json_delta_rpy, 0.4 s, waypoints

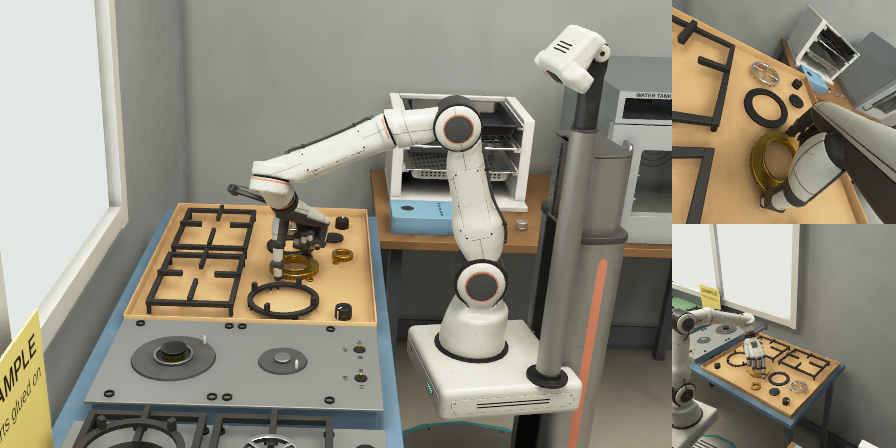R 448 -218 823, 0 0 -100, -64 -77 0, 78, tips 21 0 177, 21 136 180, 9 62 95, -14 58 84, -30 57 76. Base. Camera 693 1607 1676, -17 -91 -38, -98 17 3

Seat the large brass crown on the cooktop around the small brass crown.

{"arm": {"position": {"x": 0.0, "y": 0.0, "z": 20.0}, "rotation": {"roll": 0.1, "pitch": 0.0, "yaw": 0.8}, "grip": 0.30, "thumb": {"thumb_x": 0.9, "thumb_y": 27.1, "thumb_z": 0.6}, "index": {"index_x": 0.7, "index_y": -20.0, "index_z": 3.2}, "middle": {"middle_x": 0.0, "middle_y": 1.7, "middle_z": -5.0}, "ring": {"ring_x": -0.8, "ring_y": 1.9, "ring_z": -4.3}, "little": {"little_x": 0.1, "little_y": 1.0, "little_z": -3.0}}, "base": {"forward": -0.1, "left": -0.1, "turn_left": 0.0}}
